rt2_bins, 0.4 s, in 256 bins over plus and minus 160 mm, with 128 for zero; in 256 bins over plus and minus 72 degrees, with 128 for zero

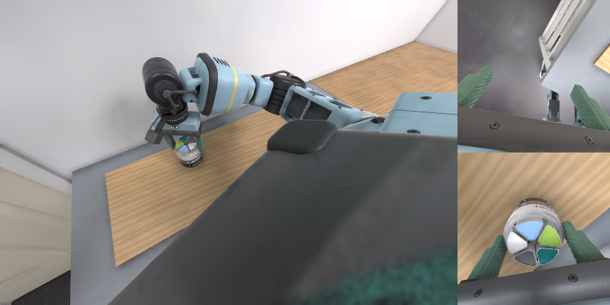R 477 -172 878, 0 -1 -100, 78 62 -1, 77. L 359 318 998, -1 0 -100, 0 -100 0, 110. Base. Head -46 54. Camera 180 -52 1252, 41 -42 -81, -72 -70 0

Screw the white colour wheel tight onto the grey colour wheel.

0 127 128 128 128 128 93 98 128 128 128 128 128 128 0 128 128 128 128 128
